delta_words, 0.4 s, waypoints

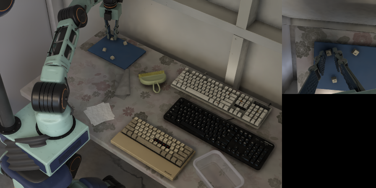R -142 1297 1708, 0 100 4, 96 1 -29, 23. Base. Camera 1332, 0 71 70, 100 0 0

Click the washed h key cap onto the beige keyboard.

R right 0 close 23 B500500500
